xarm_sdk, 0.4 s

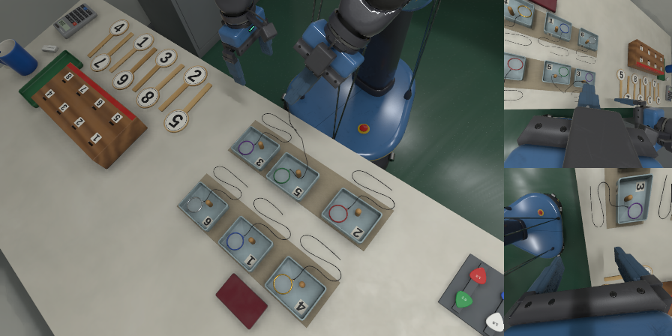R 451 65 134, 3 5 -100, 97 24 4, 94. L 485 259 227, 62 -25 -74, 9 -92 38, 0. Camera 686 550 699, -11 -44 -89, -77 61 -20
right.set_servo_cartesian([451.2, 64.9, 134.3, 177.5, -2.5, 103.8])
right.set_gripper_position(850)
left.set_servo_cartesian([484.6, 259.0, 227.1, 152.6, -33.2, 21.4])
left.set_gripper_position(0)

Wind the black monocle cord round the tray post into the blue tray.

right.set_servo_cartesian([451.5, 64.9, 134.0, 177.5, -2.5, 103.8])
left.set_servo_cartesian([555.2, 271.8, 222.5, 146.1, -33.7, 28.3])
left.set_gripper_position(3)
